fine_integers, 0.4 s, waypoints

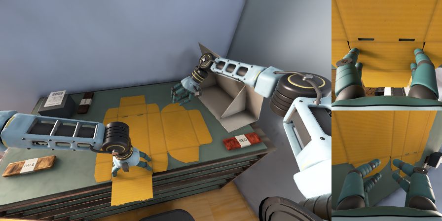R 590 -171 908, -1 57 -82, -1 82 57, 25, tips 19 -21 131, 19 20 131, -19 21 131, -19 -21 131. L 339 74 829, 1 0 -100, -4 -100 0, 112, tips 18 67 131, 19 -66 131, -19 -66 131, -19 66 131. Base. Head -12 48. Camera 130 -17 1364, 65 -14 -74, -21 -98 0
58962,-17135,90783,152,-29935,-9452,2469,1858,-2069,13113,1857,2020,13082,-1857,2074,13112,-1857,-2092,13127,33861,7441,82877,-31403,670,-101,11170,1843,6655,13142,1857,-6621,13100,-1857,-6643,13087,-1857,6641,13081,0,0,0,-2087,8366

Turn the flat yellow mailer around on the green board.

59046,-17111,90773,149,-29927,-9454,2515,1858,-2082,13137,1857,2027,13077,-1857,2098,13116,-1857,-2177,13042,32838,2230,82534,-31025,-4769,-39,11170,1857,6610,13105,1857,-6370,13193,-1857,-6382,13187,-1857,6613,13102,7,3,-1,-2084,8361
